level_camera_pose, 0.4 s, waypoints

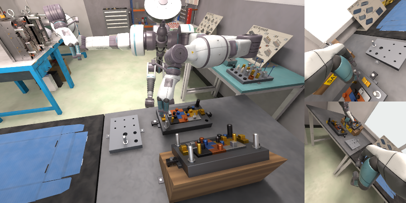R -447 326 791, -1 100 -1, 57 0 -82, 10, tips 24 37 133, 26 80 136, 9 54 93. L 48 447 467, -2 100 -4, 23 4 97, 14, tips 21 -34 153, 23 -83 155, 9 -54 93. Base. Camera 573, -1 64 77, 100 1 0
R388581448499600499557500418010t500500500i500500500m500500500 L512612367498600496523504597014t500500500i500500500m500500500 B500500500

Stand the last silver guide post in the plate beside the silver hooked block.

R388582448500600499557500418010i500499500m500500499 L477614345499600495523505597013i500499499
